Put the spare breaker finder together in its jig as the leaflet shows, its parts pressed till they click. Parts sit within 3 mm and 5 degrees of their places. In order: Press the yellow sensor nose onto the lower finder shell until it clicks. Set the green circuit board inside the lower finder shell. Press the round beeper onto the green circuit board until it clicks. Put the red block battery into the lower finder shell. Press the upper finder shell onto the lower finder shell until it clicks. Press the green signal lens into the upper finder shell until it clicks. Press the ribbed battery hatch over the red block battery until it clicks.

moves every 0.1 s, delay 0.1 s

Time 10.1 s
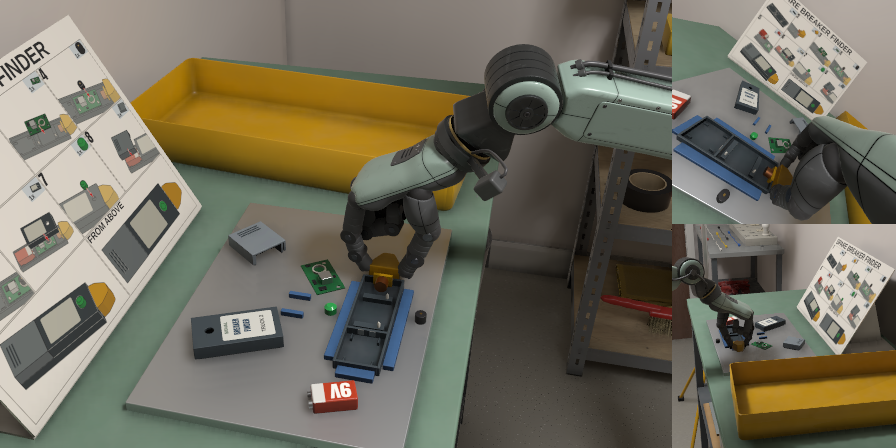C534 R514640435499600501404499529015t519534648i520582649m508554576r486551568e631591429

Rt500500499i500501500
hold
R500500500t501500500i501500500
Rt500498500i500502500
Rt500492501i500507500m500499504r500499503
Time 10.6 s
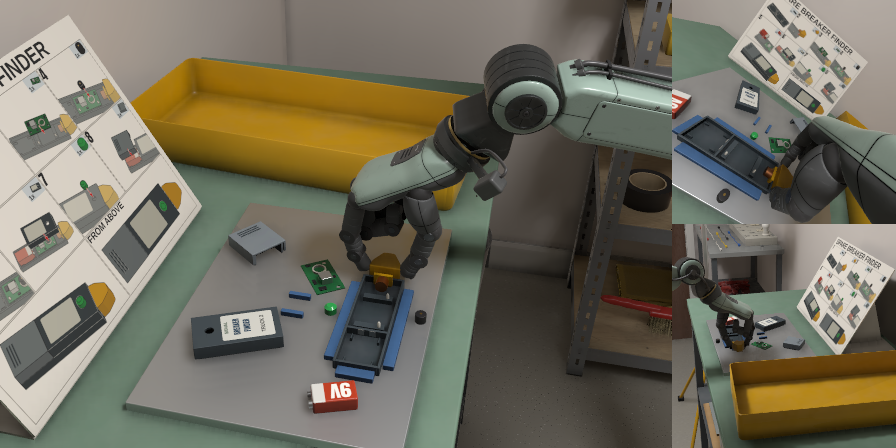C534 R514640435499600501404499529019t518531647i520584650m508554576r486551568e631591429

Rt501489501i500509500m500498508r500498507
Rt501493501i500505500m500498509r500497508
R500499500500500501500t501498500i499500500m500499508r500499507
R500495500t500501500m500500506r500499505
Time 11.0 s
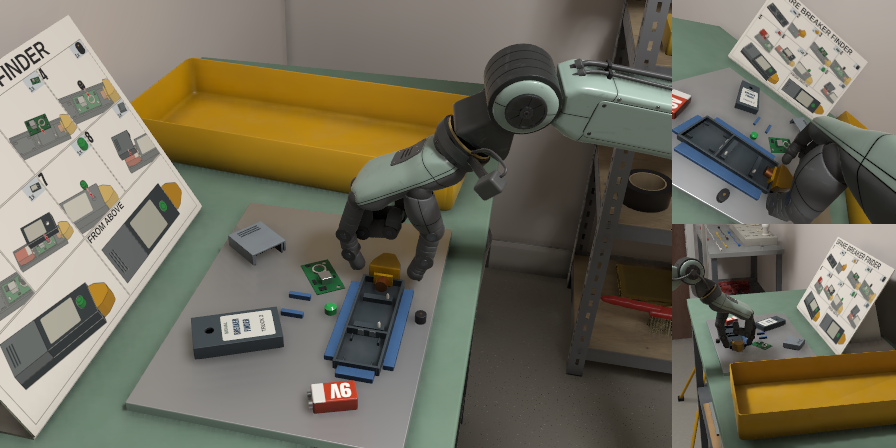C534 R514640436499600501404499529031t519522648i520592650m508552583r487549574e631591429

R500490500i499498500r500500503
R499488500
R500489500i500499500r500500501
R500494500
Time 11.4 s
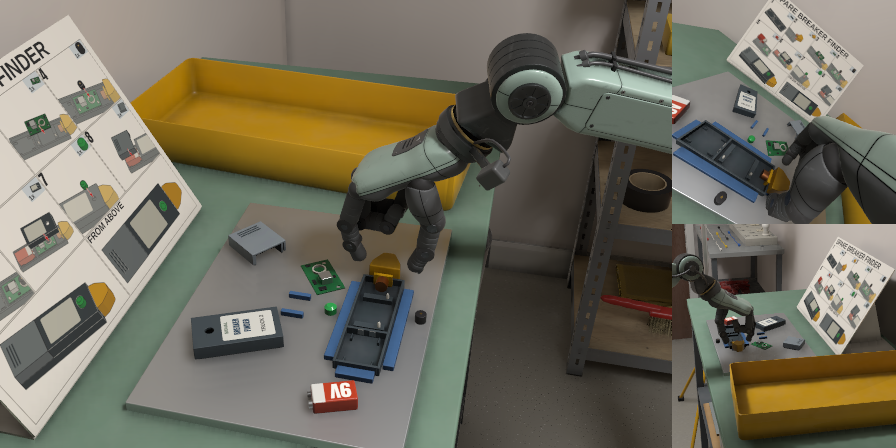C534 R514636436498600501404498529030t519523648i519590650m508552589r487548579e631591429

hold
hold
Rt500499501i500501501
Rt500492502i500510502
Rt500479502i500521501
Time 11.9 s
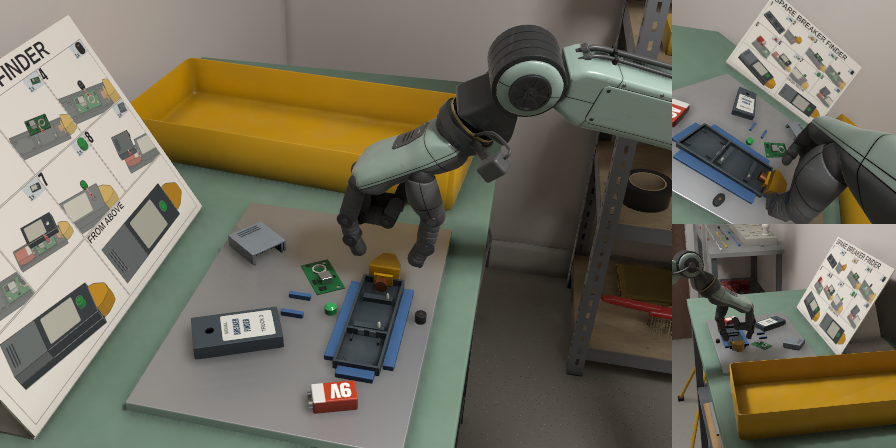C534 R514635436498600501404498529031t519522649i519592651m508552589r487548580e630591429

Rt500471499i500528498
Rt500474497i500524497
hold
hold
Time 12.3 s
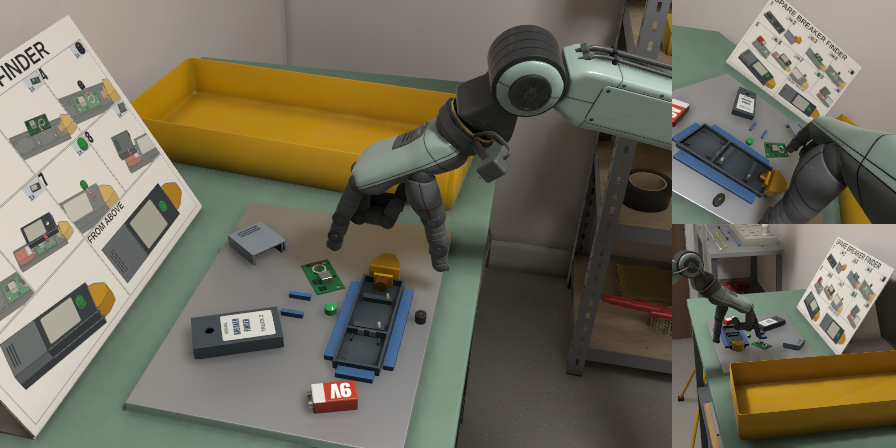C534 R514635436498600501404498529078t519491648i519623649m508552589r487548580e630591429

hold
hold
R499499500500499500500t500503501i500496501
R498499500500498500500t500506501i500493501
R497499500500497500500t500509501i500491501
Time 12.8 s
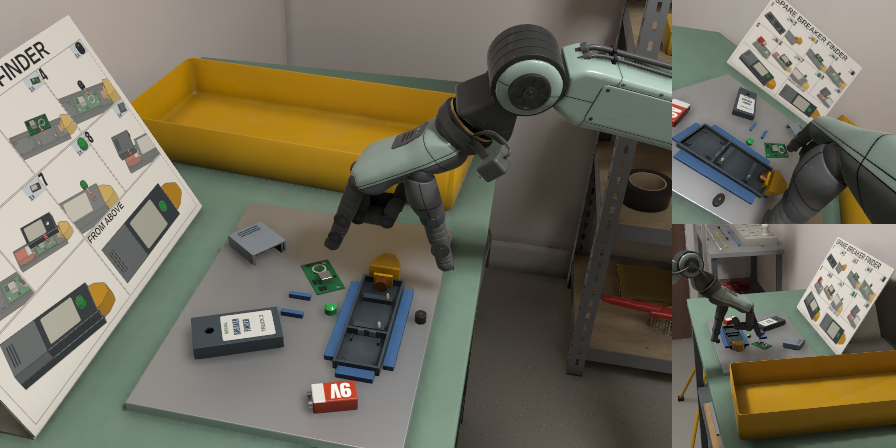C534 R514634435498600501404498528078t519489648i519620650m508552589r487548580e630591429

R496499500500497501500t500510500i500493499
R495498500500496501500t500510500
R495498500500495501500t500510500i500499498
R493497500500494501500t500510500i500497499
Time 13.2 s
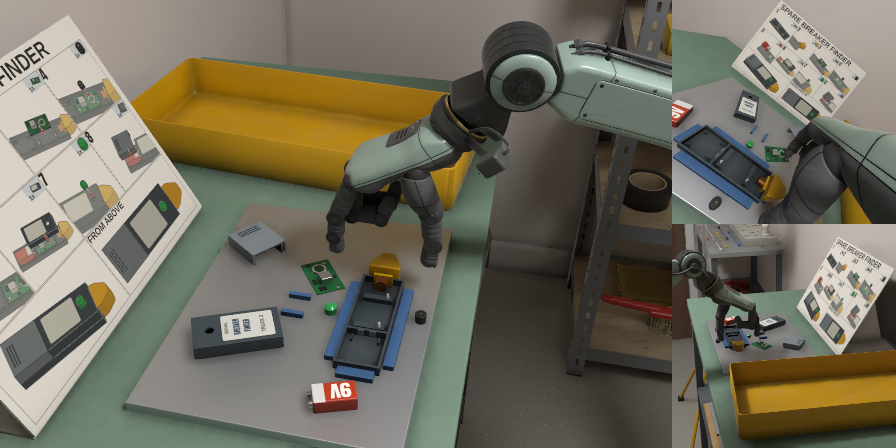C534 R512634436497600501403497523060t519502649i519609650m508552589r487548580e629591429

R492497501500493501500t500510496i500493500
R491497501500492501500t501511489i500490495
R491497500500492501500t502510484i501490489
R490497500500491501500i502490485
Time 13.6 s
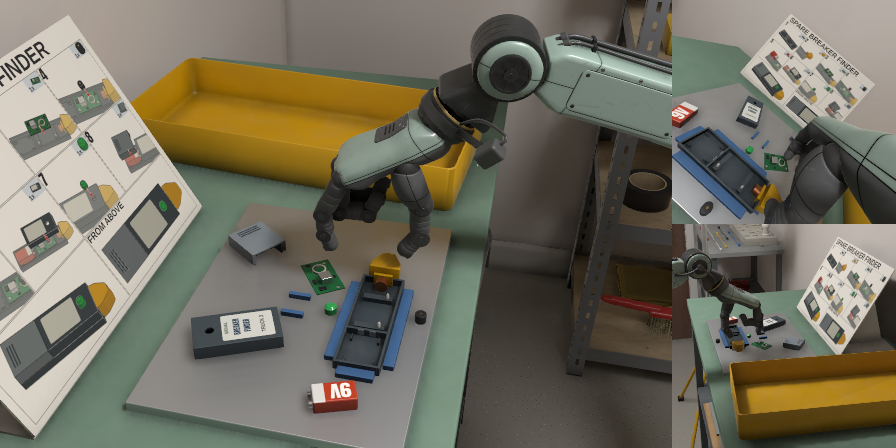C534 R508633436496600501401496512040t520517642i519599647m508552589r487548580e626591429

R489497501500490501500t501506490i502491485
R488498501500490501500t501507495i502491491
R488499501500489501500t501510497i502491497
R488498500499489501500t500509499i501490500
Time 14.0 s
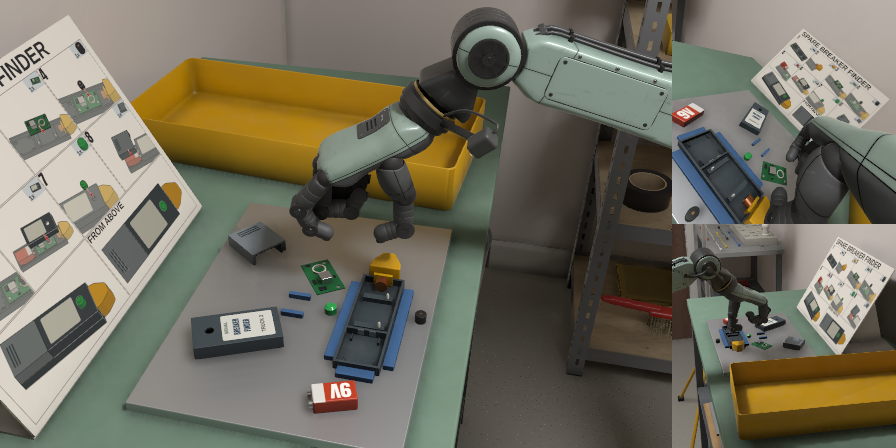C534 R503632436494600500400494497025t522525629i522586630m508552589r487548580e621590430

R490499500499491501500i500495500
R490499501500492502500i500495500
R491500500500492501500t500505500i500496500
R492499500499493501500t501498499i501496499
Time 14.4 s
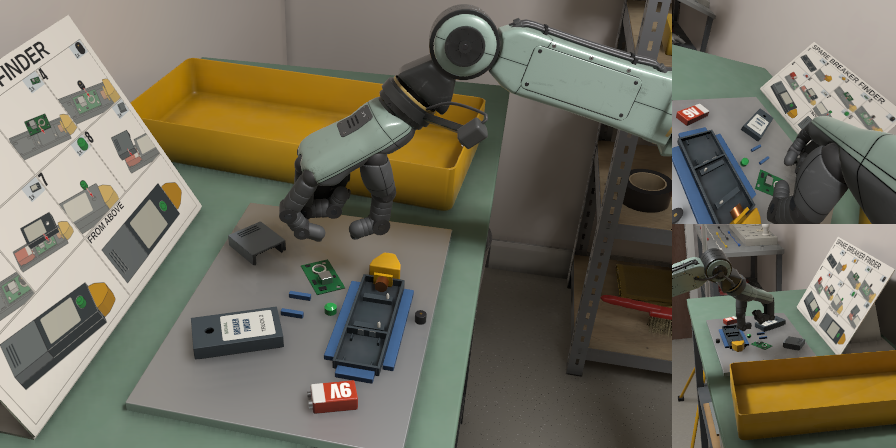C534 R499631436493600499402493482013t522533629i523578631m508552589r487548580e616590431

R493500501499494501500t501508496i502488495m500500497r500501497
R495502501500495501500t500499500i500499500m500500501r500501500
R496503500500496500500t500502501r500500501
R497506500500497500500
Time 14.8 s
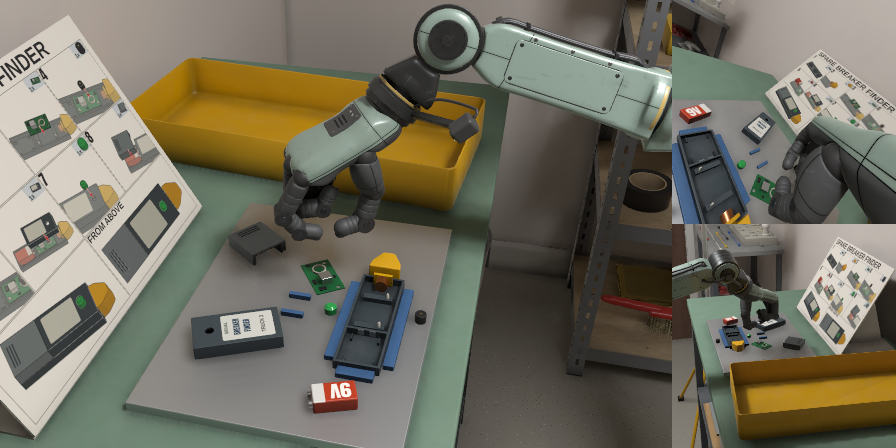C534 R496632436492600498404492474006t522537627i524572629m508552589r487549579e612589432

R498507500
R499508500i500501500
R500508500
R501508500
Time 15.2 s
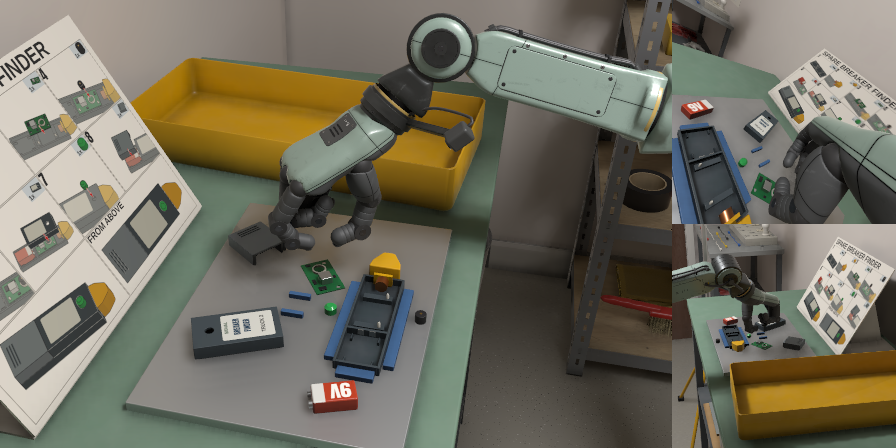C534 R495634436492600497404492472008t522537628i524575630m508552590r487549580e611589433

R500508500
R500508500
R500507500
R500506500
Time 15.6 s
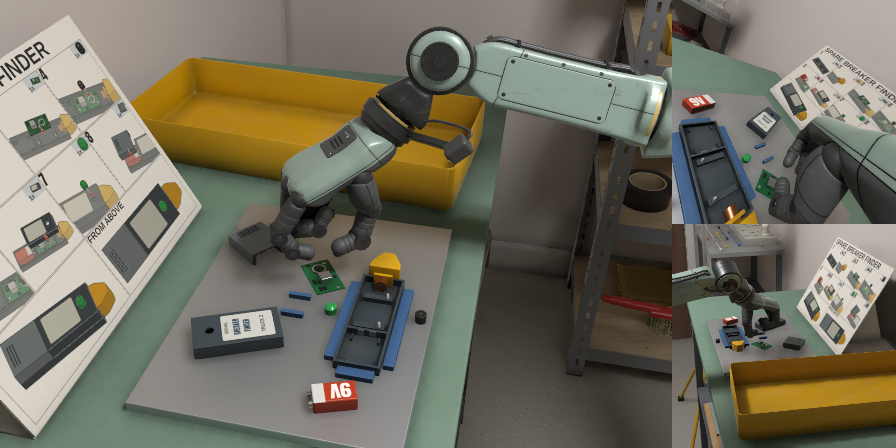C534 R495638436492600497404492472008t522537628i524576630m508552590r487549580e611589433

R500505500
R500504500
hold
R500501500
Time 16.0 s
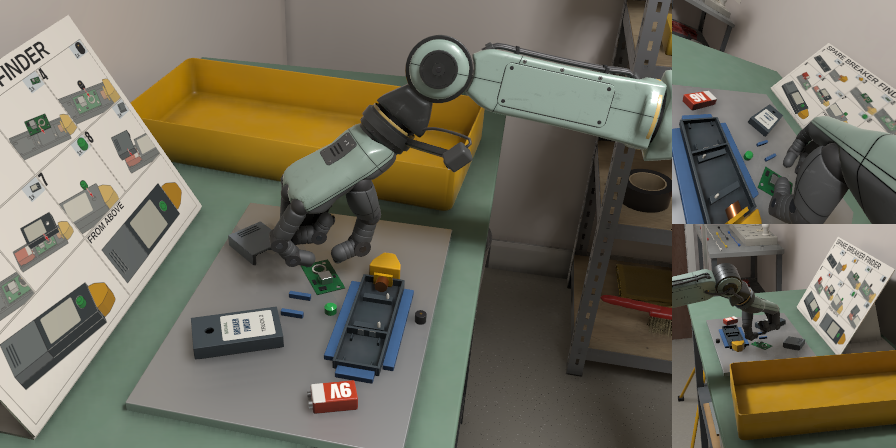C534 R495640436492600497404492472008t522537628i524576630m508552590r487549580e611589433

hold
hold
hold
R500505500
R500511500
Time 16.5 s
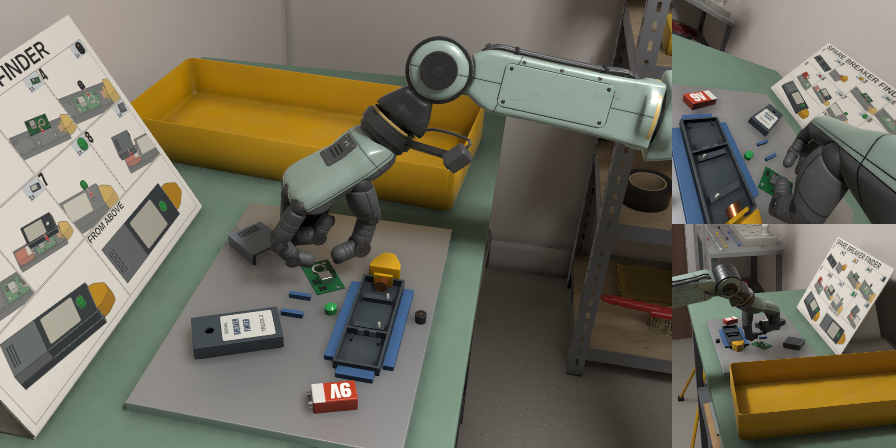C534 R495641436492600497404491472008t522537628i524576630m508552590r487549580e611589433

R500513500
R500512500
R500507500
hold
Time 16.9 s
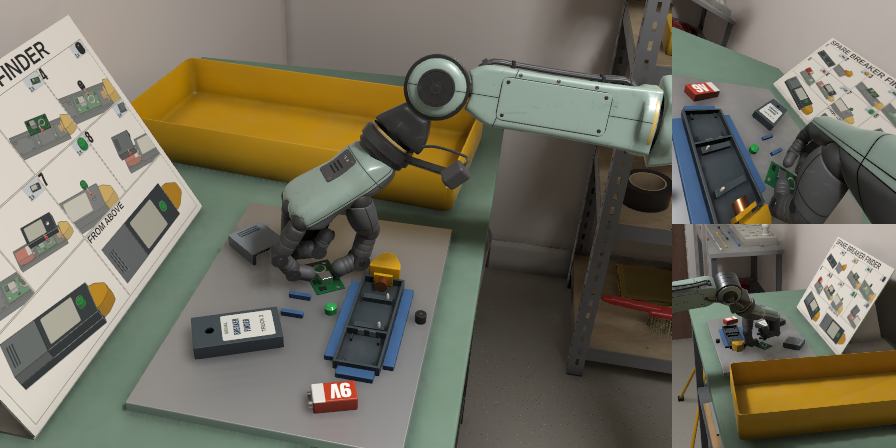C534 R495646436492600497404492472008t522537628i524576630m508552590r487549580e611589433

hold
Rt500501500i500498500
Rt500504500i501495500
hold
Ri501495500
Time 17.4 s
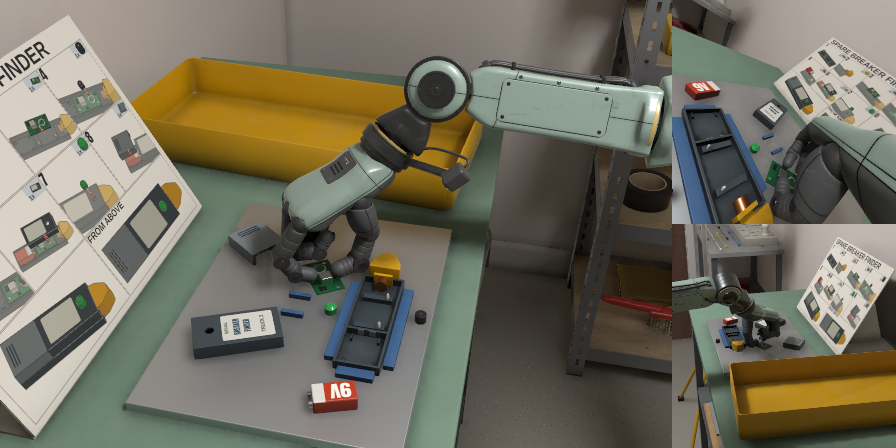C534 R495646436492600497404491472004t523539628i524572631m508552590r487549580e611589433

Rt500502500i500495500
Rt500502500i500498500
Rt500500499i500499499m500500499r500500499
Rt500503497i500496497m500500496r500500497
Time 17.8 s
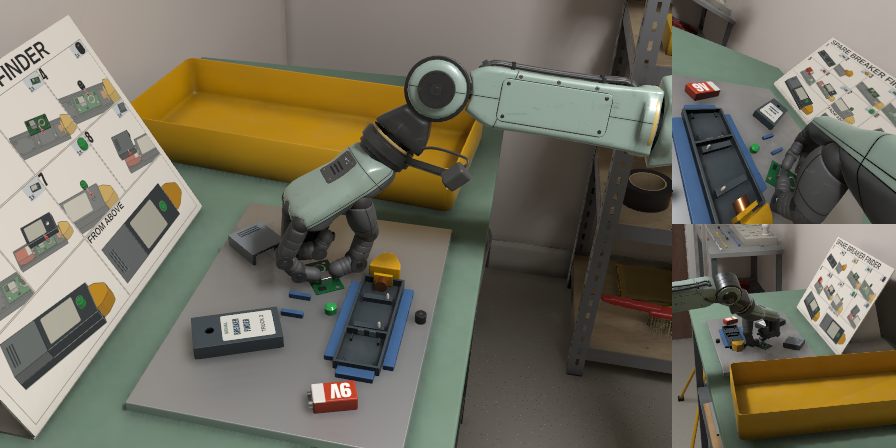C534 R495646436492600497404491472001t522541629i524569631m508552590r487549580e611589433

Rt500501498i500497498r500500496
Rt500503499i500496499m500500496
Rt501504499i501496499m500500496r500500497
Rt501505499i501496498m500500496r500500497
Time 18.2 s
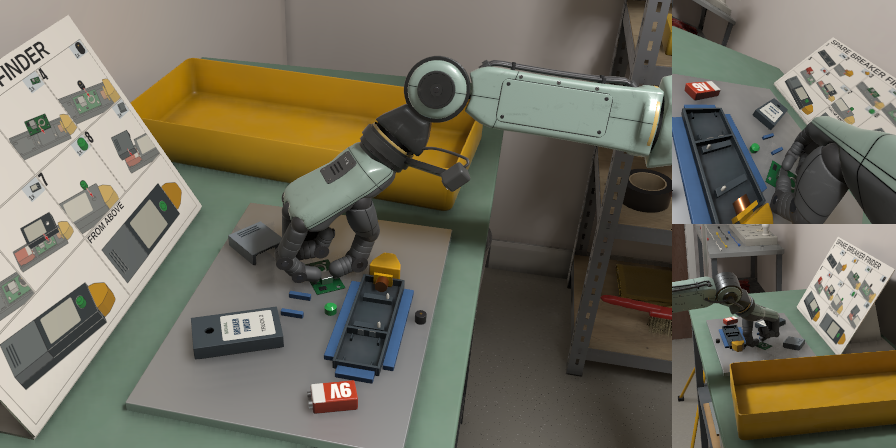C534 R495646436492600497404491472001t522540628i524568630m508552585r487549576e611589433

Rt501506498i501495497m500500496r500500497
R500499500t501507498i501494497m500500497r500501497
R500492500i501493497m500500497r500501497
R501484499500501500500t500508497m500501497r500501497
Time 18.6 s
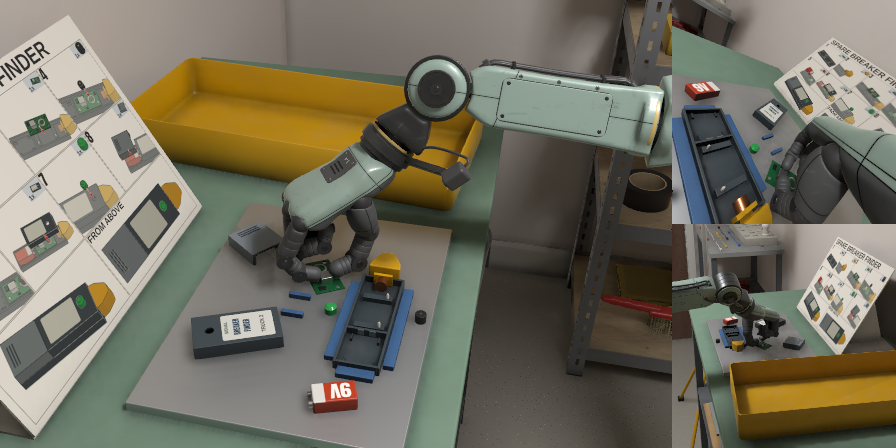C534 R495646436492600497404492472001t523541629i525569631m508552580r487549572e611589433

R505481494500505500500
R509483488500511500500i502492496m500501498r500501498
R513488483500516500500
R515493480500519500500
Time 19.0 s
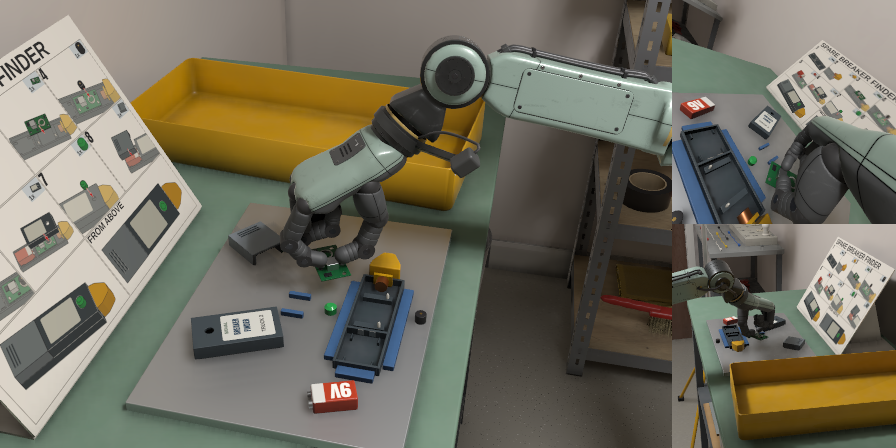C534 R497639434492600498402491480001t522541629i525569631m508553578r487550569e615589431

R516496478500519500500m500500499r500501499
R516498479500520501500
R516500479500520501500
R516502479500520500500
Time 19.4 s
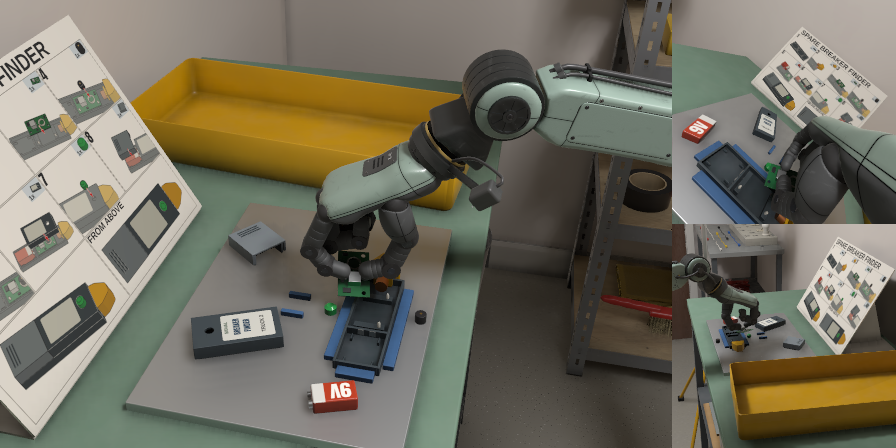C534 R504637425491600501401491509001t522541629i526568631m508554576r486551568e625590428

R511506485500515500500
R505513493500507500500
R502512498500502500500
R500506500
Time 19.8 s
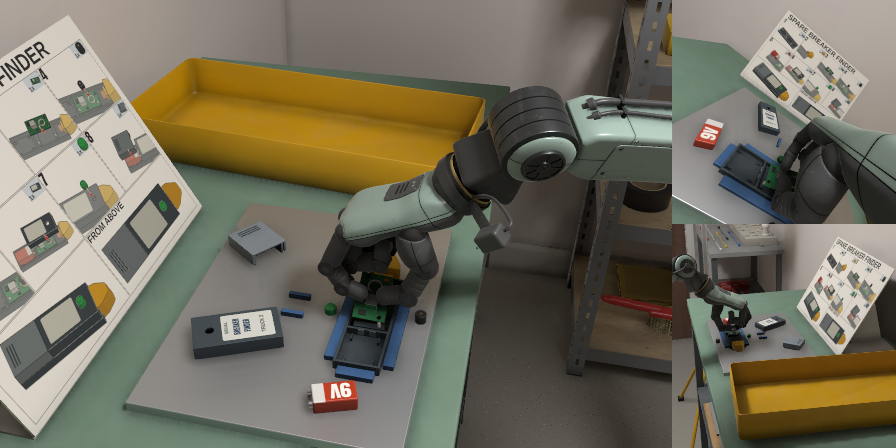C534 R509640418491600503405490530001t522541629i526568631m508554576r486552568e628591428

R500501500
Rt502508497
hold
hold
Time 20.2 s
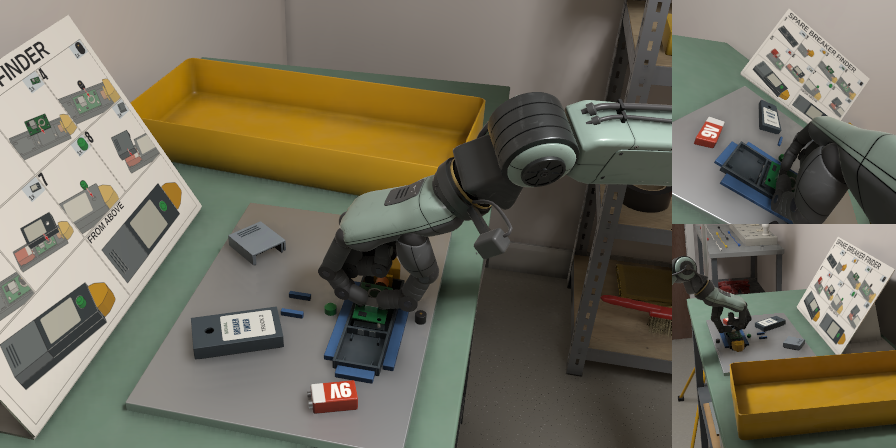C534 R509641418491600503405490531001t522541629i526568631m508554576r486552568e628591428

R500500500499501498500
R500499500498501497500
R499499500498502496500
R499499500498502496500
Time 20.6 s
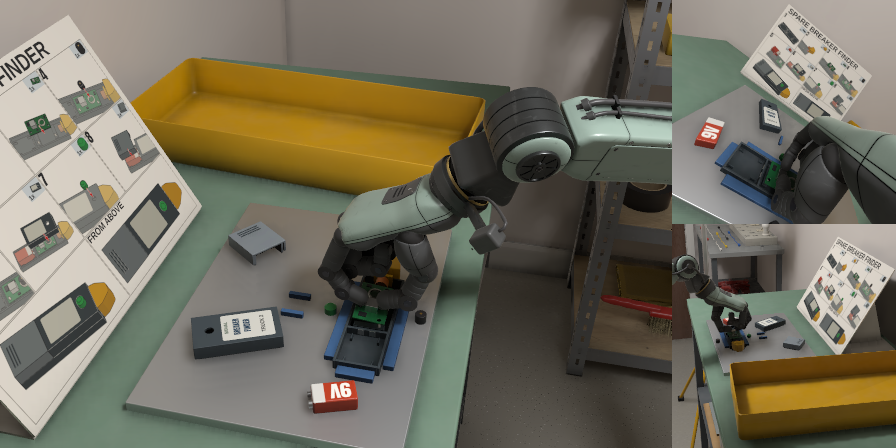C534 R509641418493600501405493532001t522541629i526568631m508554576r486552568e627591428

R500499500497502496500
R500499500497502496500
R500501500
R500504500
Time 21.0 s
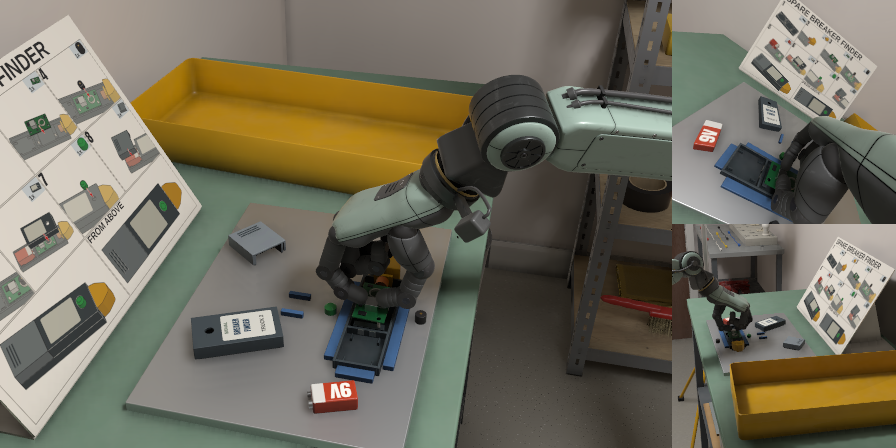C534 R509640418499600497406500535001t522541629i526568631m508554576r486552568e624590428

R500504500
R500503500
R500503500
R500504500t503508496i500493496
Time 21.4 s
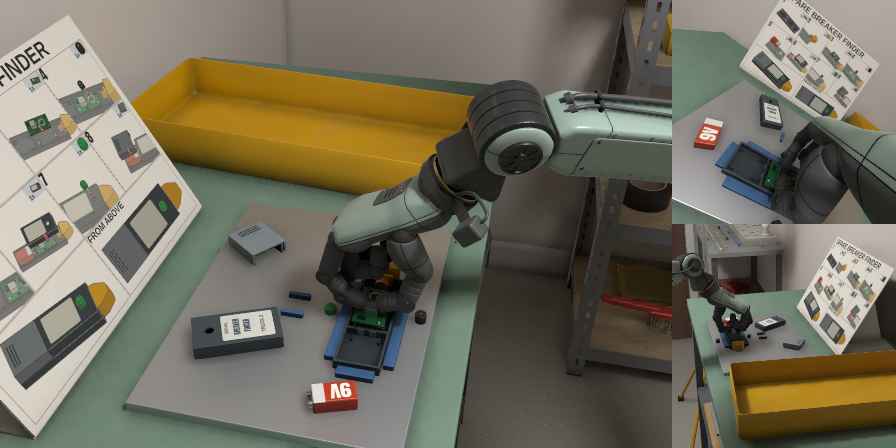C534 R509642418499600497406500535001t522541629i526568631m508554576r486552568e624590427

R500503500
R500502500
hold
hold
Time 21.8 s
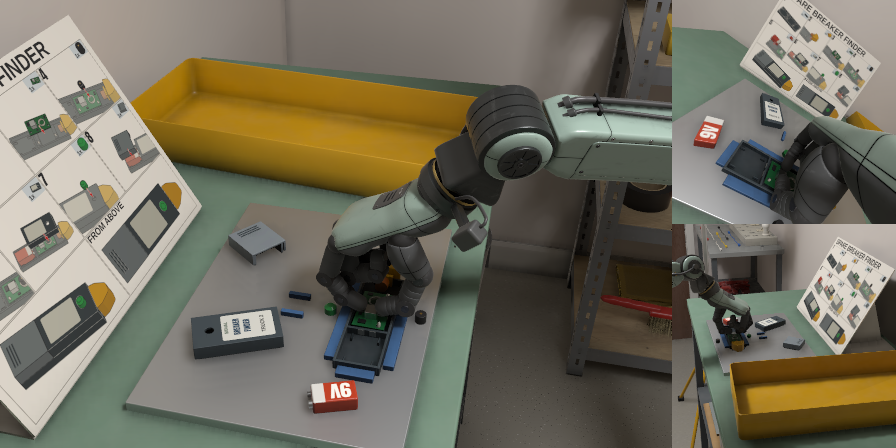C534 R509643418499600497406500535001t523541629i524568631m508554576r486552568e624590427

R500501500t501506497i501494497
Rt500502499i500498499
Rt500499500i500501500
hold
Rt500498500i500502500
hold
Rt500497500i499504500m500500501r500500501
Rt500494500i499507500m500499506r500498505
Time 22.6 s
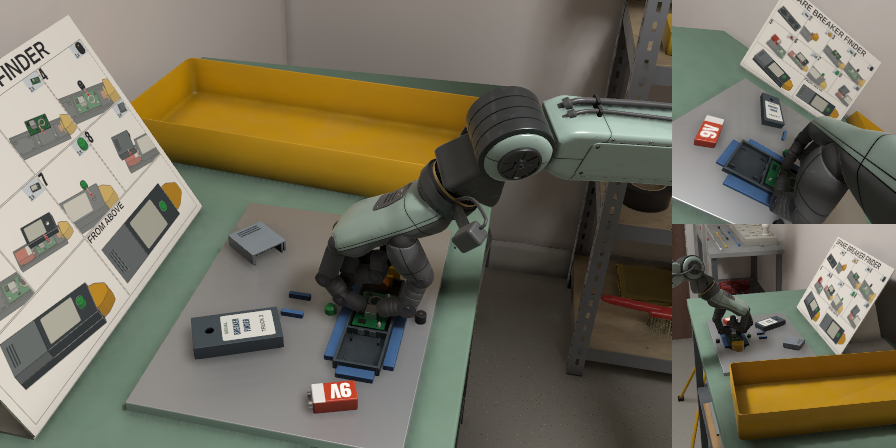C534 R509644418499600497406500535004t523539629i524570631m508554576r486552568e624590427

Rt499496500m500500507r500499506
Rm500500507r500499506
Rm500500507r500499506
Rt500501500m500499506r500498505
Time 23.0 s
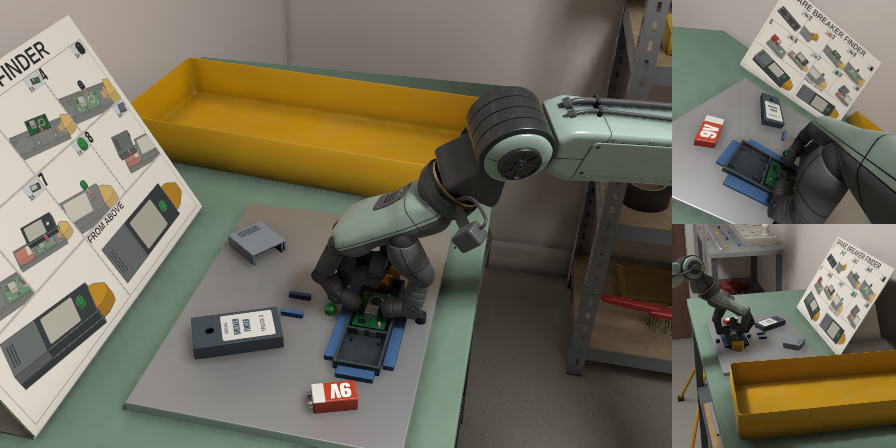C534 R509643418499600497406500535011t522534629i523577631m508553583r486550574e624590427

Rr500499504
hold
hold
R500498500
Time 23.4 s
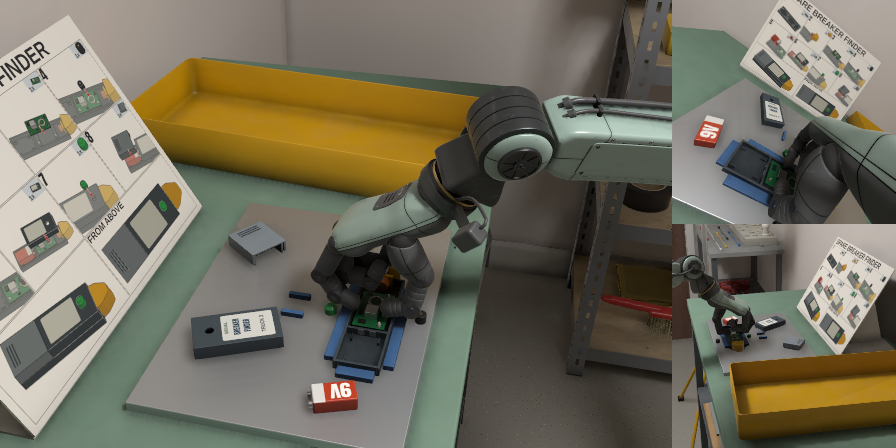C534 R509643418499600497406500535010t522535629i523577631m508552589r487549579e624590427

R500493500e500493500
R500489500e500487500
R500490500e500488500
hold
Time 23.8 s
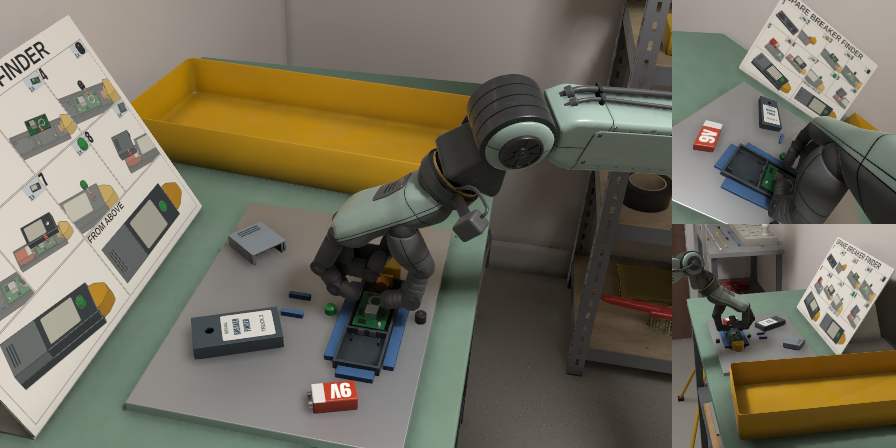C534 R509640418499600497406500535010t522535629i523577631m508552589r487549580e624588427

hold
hold
hold
R502499500500503500500
R503498500500506501500
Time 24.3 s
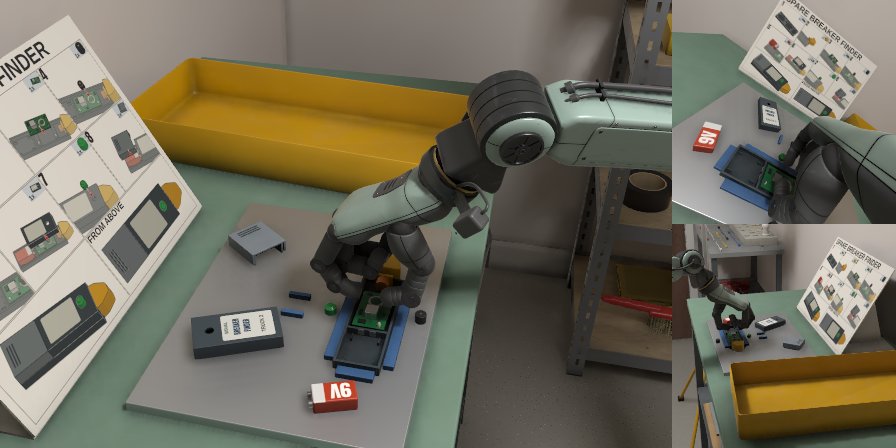C534 R509640418499600497406500535010t522535629i523577631m508552589r487549580e624586427

R504499500501509501500
R505500500501512500500
R508500499501519501500
R511500499501527501500
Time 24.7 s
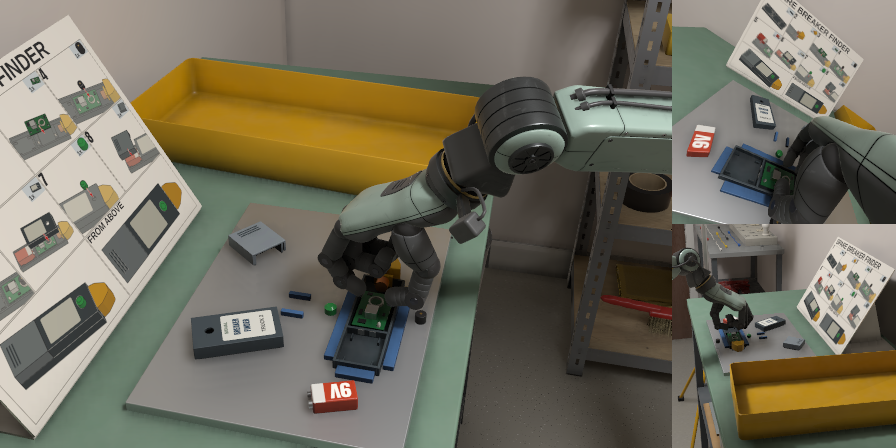C534 R510639418498600498412499547010t522535629i523577631m508552589r487549580e624586427

R513500499502532501500
R514500499503535501500
R515500499503537500500
R515500500503539499500
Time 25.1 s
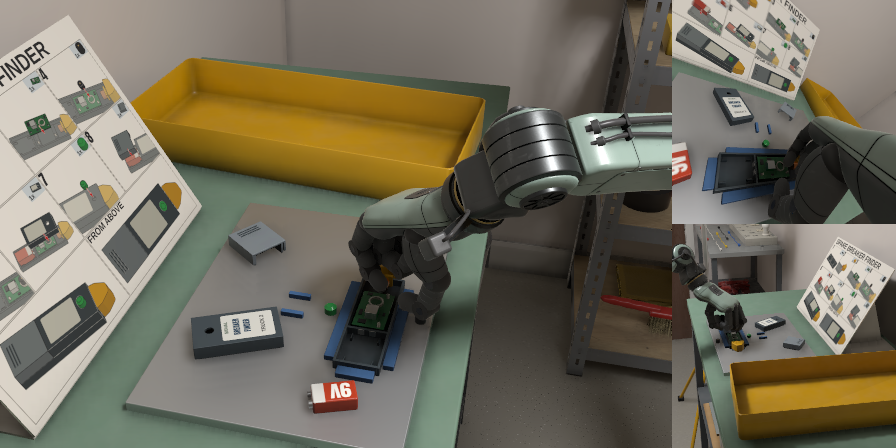C534 R515639418496600501437496577010t522535629i523577631m508552589r487549580e620586425

R514501500503537499500
R512502499503532499500
R509506499502523499500
R505511500500514499500
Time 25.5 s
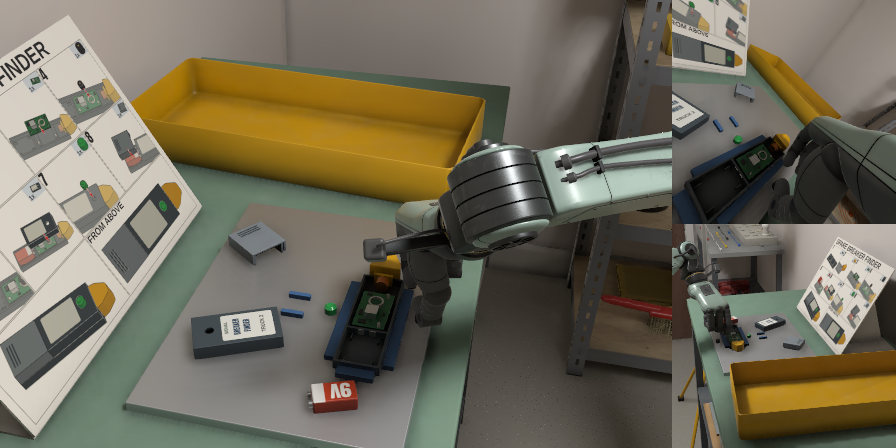C534 R522640418498600508492492599010t522535629i523577631m508552589r487549580e609584419

R503511501500506498500
R501505500500502499500
hold
hold
